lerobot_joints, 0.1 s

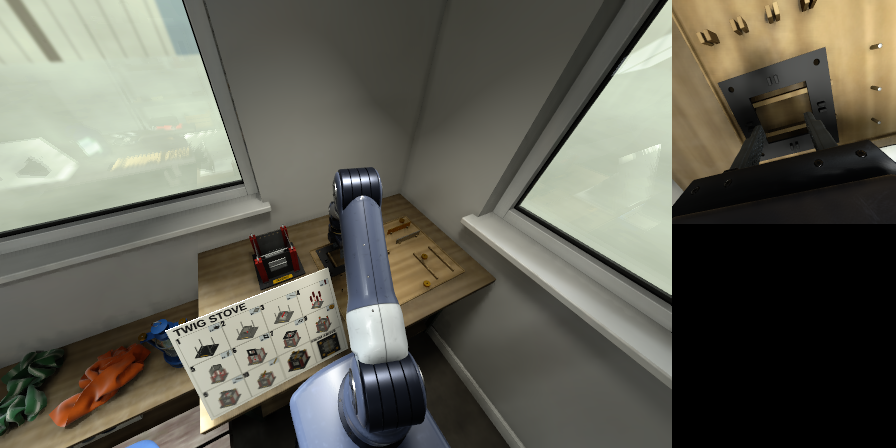R joints 18 62 69 0 49 -108, 575 -163 64, 0 0 -100, -100 -1 0, 58. Torso joints 583. Base. Camera 16 117 813, 66 -31 -69, -43 -90 0
{"j1.pos": 17.6, "j2.pos": 62.3, "j3.pos": 69.2, "j4.pos": -0.1, "j5.pos": 48.6, "j6.pos": -108.1, "grip.pos": 52, "t1.pos": 582.7, "forward.pos": 0.0, "left.pos": 0.0, "turn_left.pos": 0.0}

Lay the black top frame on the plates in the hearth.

{"j1.pos": 17.5, "j2.pos": 63.3, "j3.pos": 69.1, "j4.pos": -0.1, "j5.pos": 47.7, "j6.pos": -108.0, "grip.pos": 52, "t1.pos": 582.7, "forward.pos": 0.0, "left.pos": 0.0, "turn_left.pos": 0.0}
